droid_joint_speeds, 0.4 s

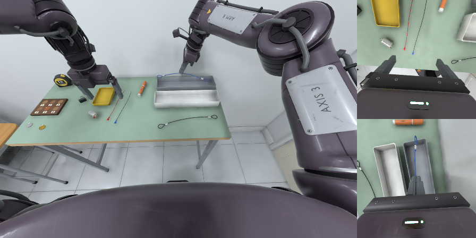R joints 111 1 -133 41 -49 59 64, 683 -36 921, 3 37 -93, 100 -9 0, 1. L joints -34 140 37 102 -71 36 139, 486 281 947, 0 0 -100, 0 -100 0, 110. Torso joints 592. Camera 128 -1 1292, 56 -2 -83, -3 -100 0

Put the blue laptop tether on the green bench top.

[0.16, 0.28, 0.56, 0.96, -0.17, -0.61, 0.20, 1.00, 0.00, 0.00, 0.00, -0.01, 0.00, 0.00, 0.00, 0.00, -0.002]
